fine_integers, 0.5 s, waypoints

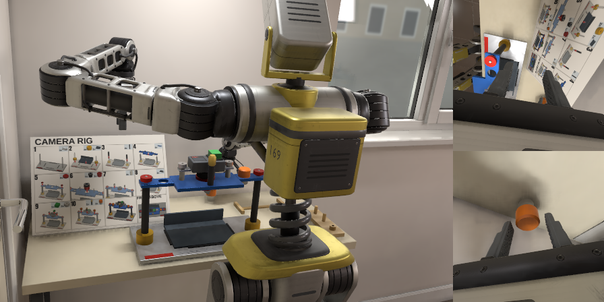R 610 -33 52, 24 24 -94, -71 70 0, 53. L 436 322 352, 0 0 -100, 100 -1 0, 50. Base. Camera -772 477 668, 88 -36 -30, -35 -93 8
60990,-3342,5232,-10828,25987,1838,5261,43559,32209,35177,-22345,-22034,11,4988,0,0,0

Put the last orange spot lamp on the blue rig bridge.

60940,-3442,4200,-10819,25982,1821,2861,43547,32203,35186,-22347,-22035,10,4988,1,1,1
